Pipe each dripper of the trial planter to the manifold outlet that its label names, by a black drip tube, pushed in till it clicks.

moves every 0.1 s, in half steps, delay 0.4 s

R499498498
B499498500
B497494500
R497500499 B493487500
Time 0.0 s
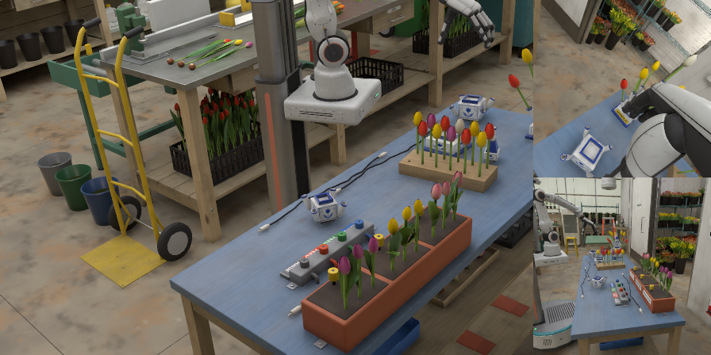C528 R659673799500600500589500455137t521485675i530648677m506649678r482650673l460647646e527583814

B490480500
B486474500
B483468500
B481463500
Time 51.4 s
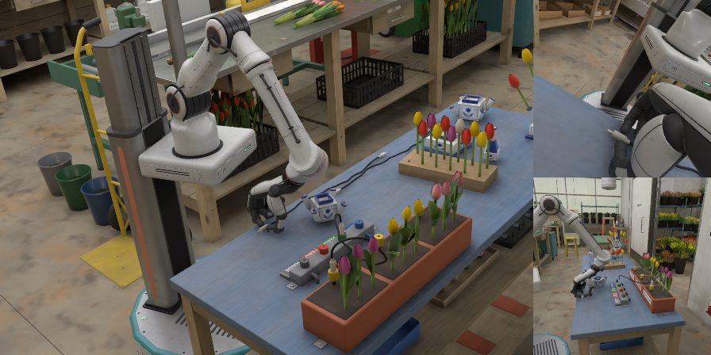C528 R473746638487599493431496572003t524549654i526583657m509562605r486557594l470556584e463609675

Rt503519490i504481488m500500495r500500496l500500496
R498490501t504527485i505475483r500500496l501500496
R498480501m500500495r500500496l501501496
R498468501t504527486i505475484m500500496r500500496l501501496
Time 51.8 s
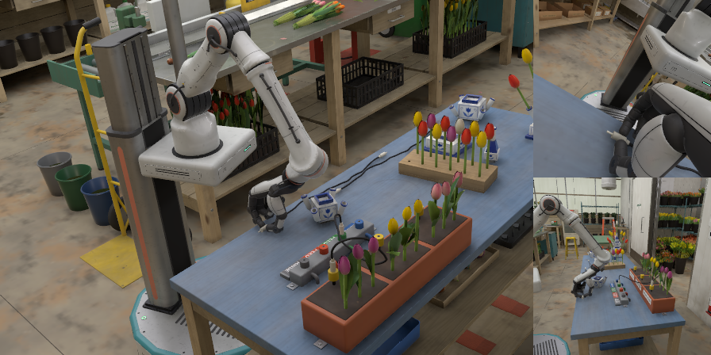C528 R473746638487599493431496572000t524550654i526580657m509562605r486557594l470556584e463609675

R498464501i505475484m500500496r500500496
R499476503m500500496r500501496l500501497
R499492503500502500500t504526485m500500496r500501496l500501497
Rm500500496r499501496l500501497
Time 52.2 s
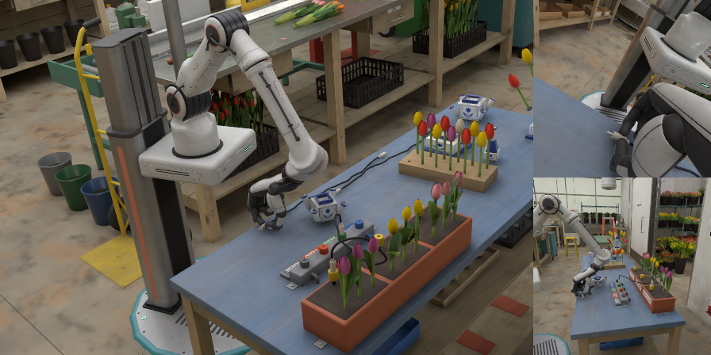C528 R473744638487599494431496572000t525552653i527578656m509562598r486557589l470556579e462608675

Rm500501496r499501497l500501497
R498498501
Rm500501498r500502498l500501499
R497498499
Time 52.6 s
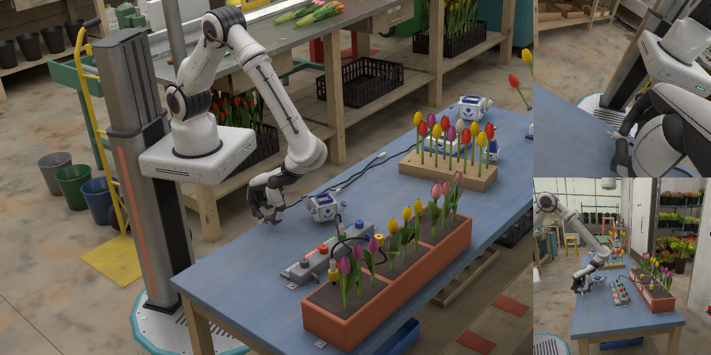C528 R473740638487599494432496573000t524553654i527578656m509562593r486558583l470558575e461605677

hold
Rr499502499
hold
hold
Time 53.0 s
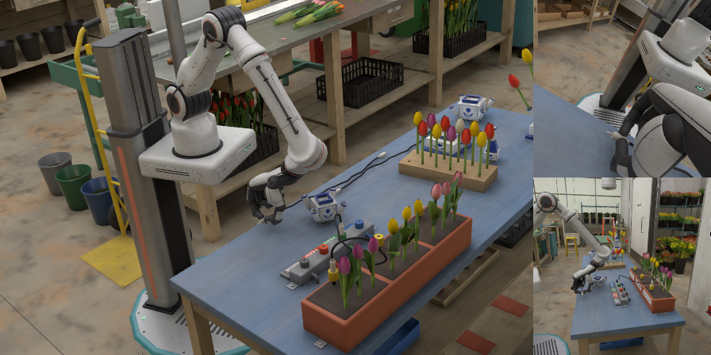C528 R473740638487599494432496573000t524553654i526578656m509563589r486559580l469559573e461605677

R498476501
R501450502500498500500
R514424504500484496500
R527410507499466491500
R546408510500448488500
R555422514500438488500
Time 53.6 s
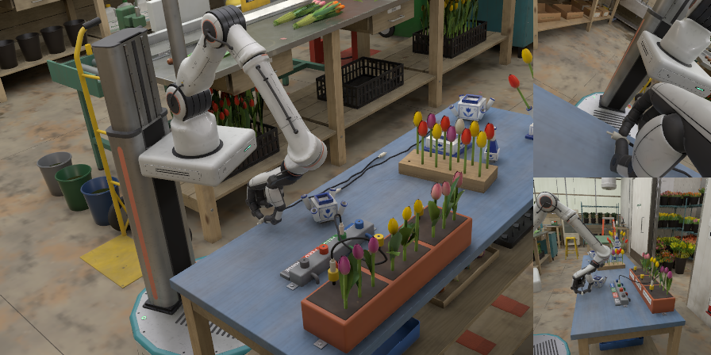C528 R473738638487599494432496573000t524553654i526578656m509564589r485561580l469559573e460605678

R565434515500432488500
R563446516500434488500
R567450516500432488500
R568456518498432489500
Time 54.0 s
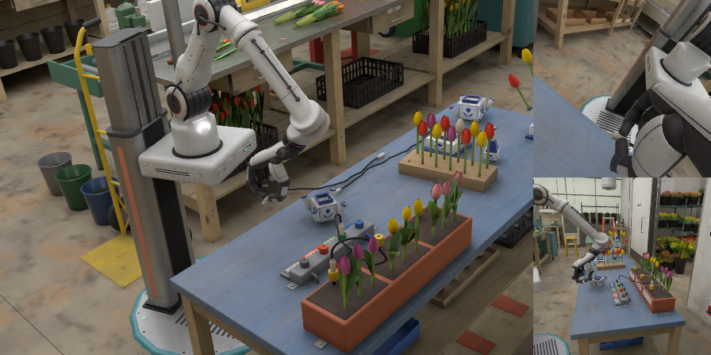C528 R479720639496600491417501555000t524553654i526578656m509564589r485561580l469559573e455595689

R568458518498434489500
R568460518498432489500
R568460518498432492500
R572462520496432493500
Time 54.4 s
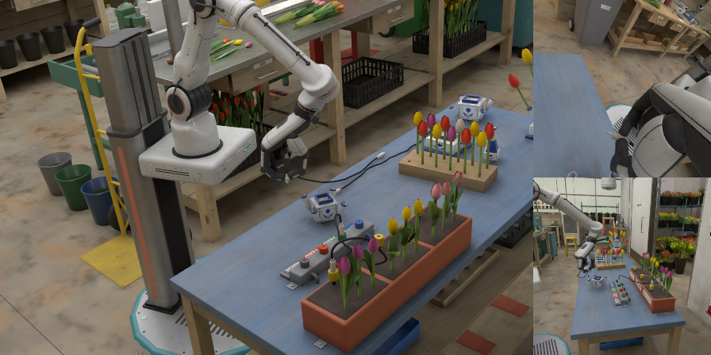C528 R495708642509599493401510507000t524553654i526578656m509564589r485561580l469559573e450589702

R574462519496434493500
R574462519495432491500
R572464520493432492500
R573464522491432493500
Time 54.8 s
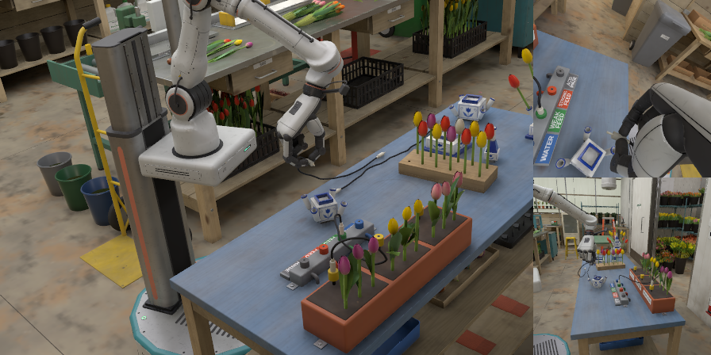C528 R511699646517598499411515456000t524553654i526578656m509564589r485561580l469559573e445586710

R573464522490432494500
R572464520488432495500
R570464521486434496500
R569466520484434496500
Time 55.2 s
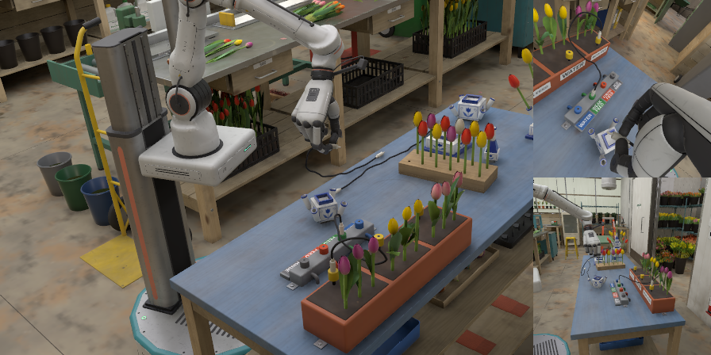C528 R527691650520598506445516418000t524553654i526578656m509564589r485561580l469559573e441584715

R568468518484436496500
R566470514482438497500
R564468511477438497500
R561468509476438495500
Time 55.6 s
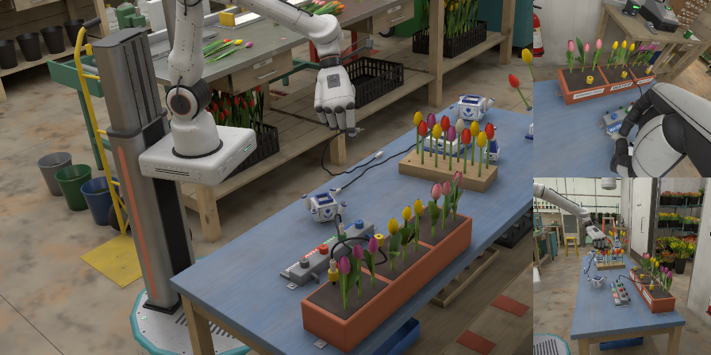C528 R543684655517598507493508401000t524553654i526578656m509564589r485561580l469559573e438583717

R557472506474440495500
R553478499469442495500
R548482491467444496500
R543486482466446497500
